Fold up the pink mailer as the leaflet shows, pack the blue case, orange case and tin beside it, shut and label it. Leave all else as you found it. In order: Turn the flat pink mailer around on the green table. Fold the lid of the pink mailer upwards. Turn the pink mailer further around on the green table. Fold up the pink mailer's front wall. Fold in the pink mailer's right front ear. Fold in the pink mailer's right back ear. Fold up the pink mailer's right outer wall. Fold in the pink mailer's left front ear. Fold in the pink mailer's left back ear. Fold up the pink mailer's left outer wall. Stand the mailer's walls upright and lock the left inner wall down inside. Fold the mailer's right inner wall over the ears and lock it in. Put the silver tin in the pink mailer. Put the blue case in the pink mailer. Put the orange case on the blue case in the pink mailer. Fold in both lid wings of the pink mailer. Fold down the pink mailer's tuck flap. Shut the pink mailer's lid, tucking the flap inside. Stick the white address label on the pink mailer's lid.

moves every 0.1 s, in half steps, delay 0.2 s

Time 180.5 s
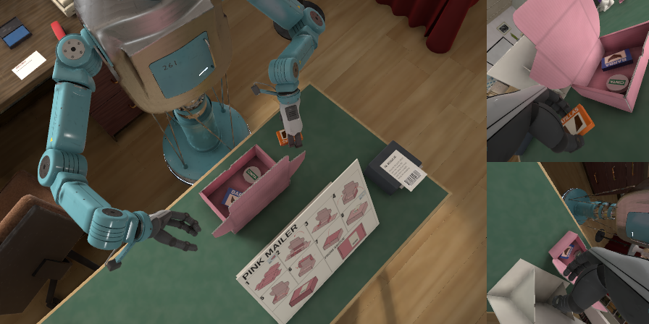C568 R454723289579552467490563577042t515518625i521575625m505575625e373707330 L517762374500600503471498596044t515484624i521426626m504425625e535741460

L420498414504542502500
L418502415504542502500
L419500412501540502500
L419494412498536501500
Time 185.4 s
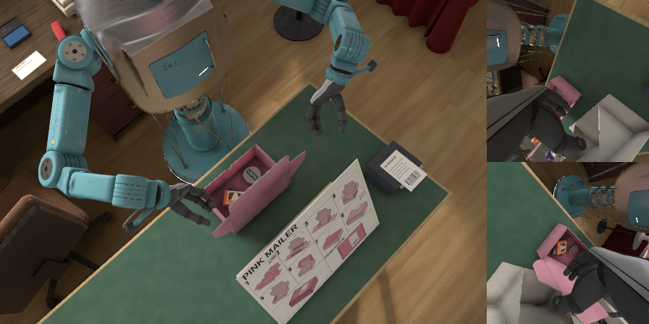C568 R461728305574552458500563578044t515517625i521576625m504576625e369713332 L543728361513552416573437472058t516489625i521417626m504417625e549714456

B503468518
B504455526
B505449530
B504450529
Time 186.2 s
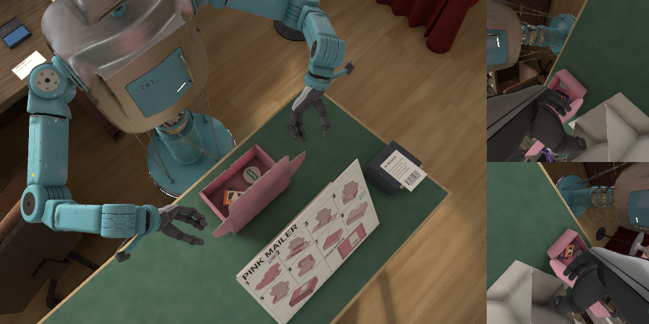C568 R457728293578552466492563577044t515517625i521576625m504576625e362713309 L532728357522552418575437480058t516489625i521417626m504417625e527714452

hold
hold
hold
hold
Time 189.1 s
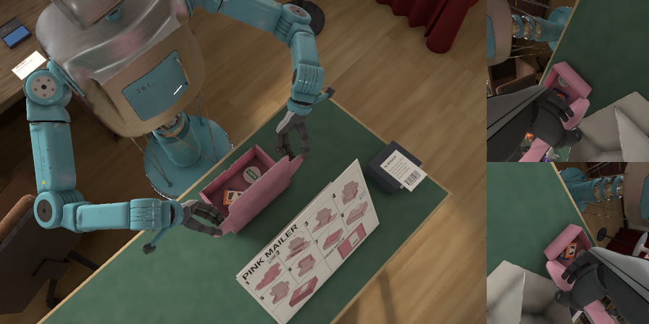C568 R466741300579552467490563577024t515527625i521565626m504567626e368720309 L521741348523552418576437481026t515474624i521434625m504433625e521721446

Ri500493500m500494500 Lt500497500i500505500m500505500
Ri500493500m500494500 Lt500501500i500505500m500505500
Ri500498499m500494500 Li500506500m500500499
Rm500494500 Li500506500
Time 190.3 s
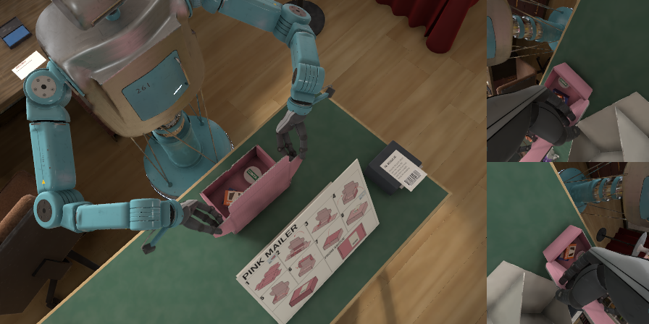C568 R466741300579553468490563577009t515529624i521553626m504554624e368720309 L521741348523553418576437481011t515468624i521443625m504442625e521721446

R500500507512522507500 L494500502507484507500
R496498517524542515500 L486498504514468517500
R497498521534550516500 L480496506519454528500
R500498522538550514500 L478496503518450536500i500507497
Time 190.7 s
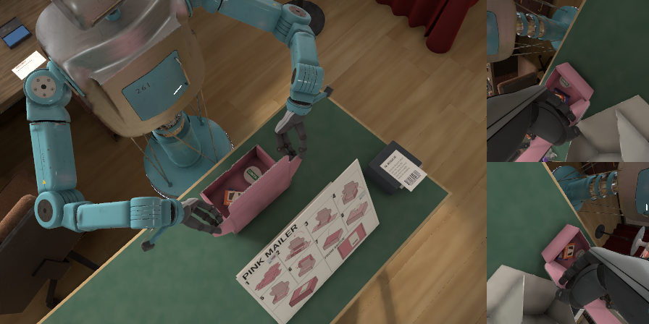C568 R465741301573557463496558582008t515530624i521552626m504554624e368720309 L520741349527557422579441484009t515468624i521445625m505443624e521721446

R504500521536544508500 L478498500513454535500
R505500518531538504500 L482500498507462529500t501487496m500505498
R506500517529534500500 L482500498503466527500m500505498
R508502519528532499500t503514496i499492497m500496500 L483500496501468528500t501490497
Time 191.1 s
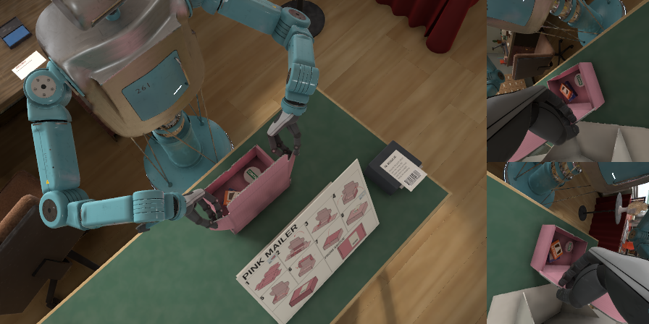C568 R464740304555573459521536591004t514532624i521548624m504554624e371720309 L517740350535572440592462507004t516465623i521448624m505445624e520721443

R508502519524530494500 L482500495499468527500t501490497i499505499
R508504519522530490500i499492497 L481500496495468525500m500504499
R508504519521530489500t503514496i499491496 L481502496492468524500t501489497
R508504519523530487500 L481504496489468524500i500505498m500503499
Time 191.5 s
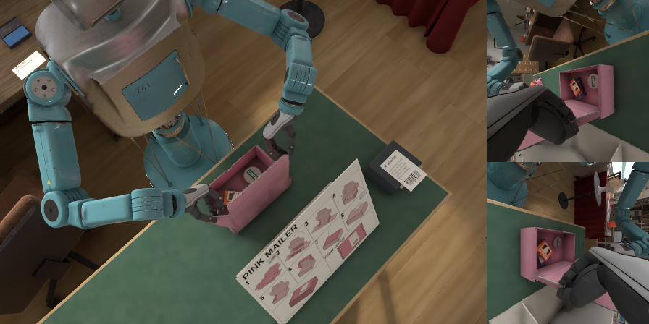C568 R465740307548578461539521590001t515533623i521547624m504552625e371722310 L514740350534578448594477526001t516464623i521449623m505447623e519723443

R509506518522530486500 L482504495486468523500t501489497i500506498m500504499
R511506517520532482500 L484504494484468523500
R513508516519532481500 L486506493483470521500t501489497
R511508514519532478500 L485506491480468520500m500504498
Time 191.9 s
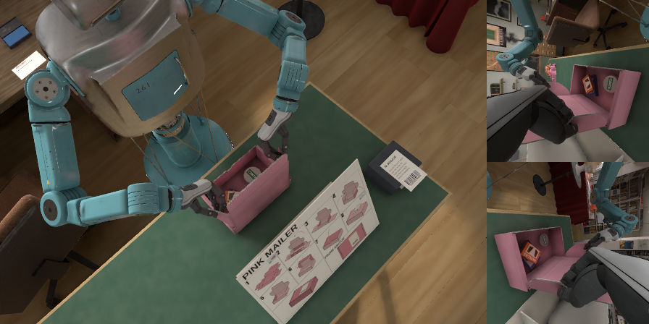C568 R466740311547580462562501579000t514534623i520546624m504551625e367727312 L509740350532580450586498551000t515463623i521450624m504448624e518728447

R512512518516536470500 L480510491473462520500
R511514521513538465500 L477512491466460517500t502489496i499507497
R508512516508524476500 L482510495476474511500
R505508504503510491500 L493506497489490505500
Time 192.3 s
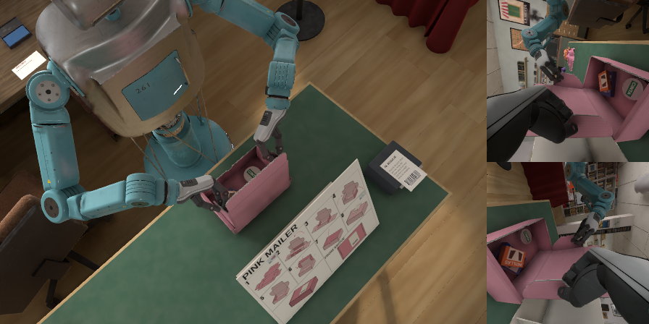C568 R468741315551576459577480560000t514535623i520547624m504551625e362735317 L506741348534576445569519570000t515462623i521450624m504448624e514736453

Rt503511497i499489495
Lm500506497
hold
R503506498
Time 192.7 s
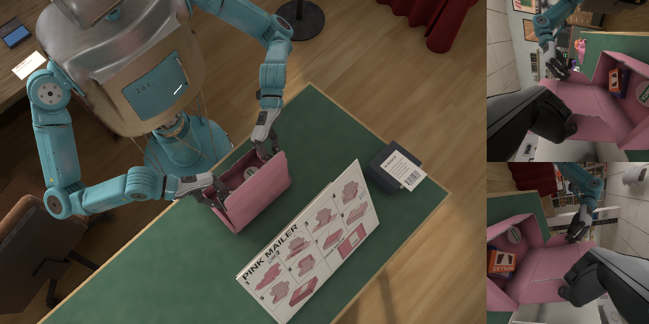C568 R468741316553573457580473553000t514536623i518548624m504552625e359740321 L505741348536573442562528573000t515462623i521449624m504447624e509742456

R499510503496494501500 L493508504501504494500
R492514510488490500500 L486514511501510487500
R485520517484490498500 L481520519496510483500
R480526518483494492500 L481526522490506485500
R476538522477496486500i502487495 L476536530482502480500
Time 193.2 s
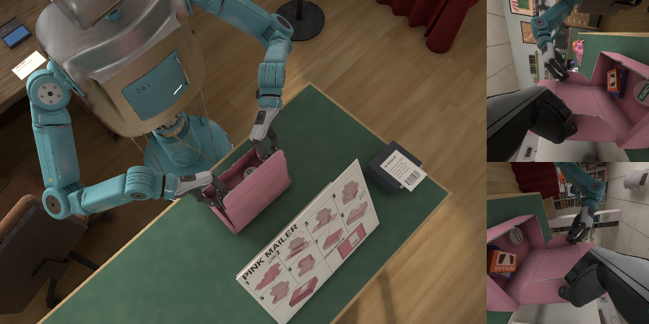C568 R467741317555571456578475557000t513536623i517548624m504552625e358740321 L504741349538571441565525572000t514462623i521449624m504448624e509742457

R468548528469494482500 L473548539475502473500
R468554528464492485500 L475554542481508467500
R471552521462488493500 L484550537492514462500
R480542510468490499500i498489495 L493540526500512467500t504490497
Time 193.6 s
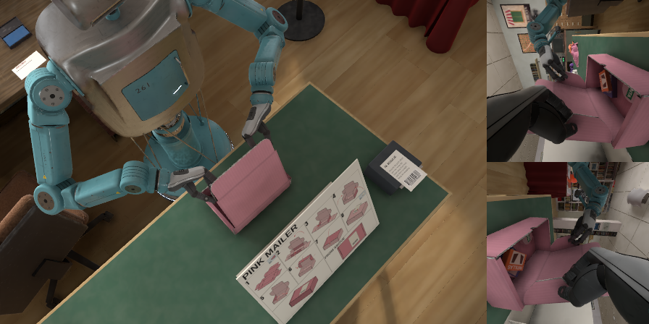C568 R462747322562558448574478563000t514536623i521548625m504551625e347744327 L499747355545557432570524567000t514462623i521449624m504448624e504746469

R489530505478492500500 L496530517499508477500
R497518502 L498518508500504488500
R500510500496498501500
Rm500500501
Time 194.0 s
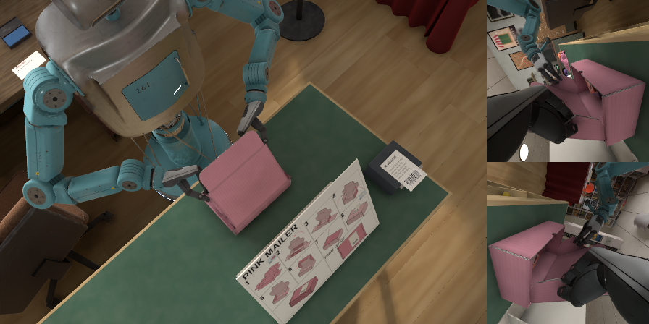C568 R457753325568543441569490572000t515535623i522547624m504551624e339745331 L497754360551543426579510560000t515463623i521450624m504448624e502745479

hold
R501506497
Rt502508498i498493497m500498498
R500506500t500502499i499498499m500500499
R495504503501500502500t500499500i500501500m500501500
R484500515504498502500t500499500i501502501m500502501
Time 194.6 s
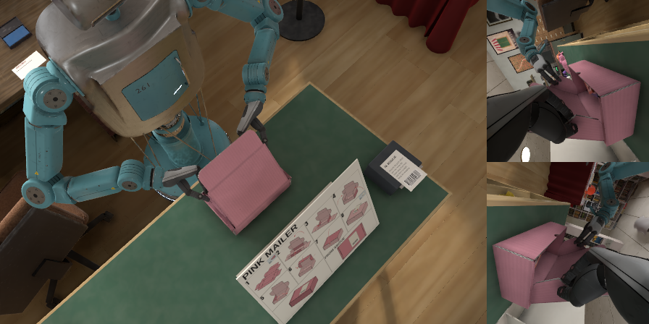C568 R457754326569542440568491572000t515535623i522547624m504551625e338745331 L497754361551542425580509560000t515462623i521450624m504448624e502745480

R468494528508494505500t501499500i501502501m500503500
R451486532513494508500t501498500i500503501m500503500
R444480510516502513500t501493500i501510501m500510500
R440484456515520519500t500487501i500518501m500513500
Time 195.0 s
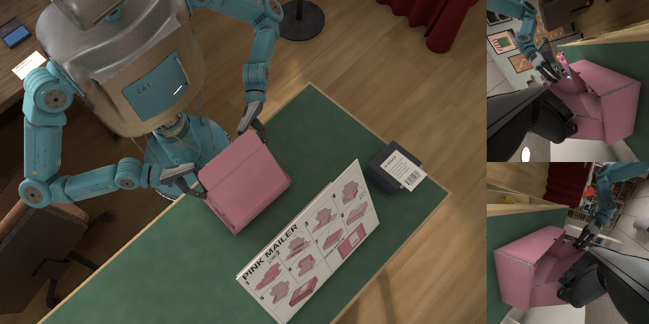C568 R454754329569544443567490573003t514533624i522549625m504552625e335743331 L496754361551542425580509560000t515462623i521450624m504448624e502745480

R443486413516534521500t500483501i500523500m500518501
R462480413523538516500t500482500i499522499m500518500
R488468434528538506500t500482500i499520499m500519500
R515446457532538494500t500487500i499514499m500514500
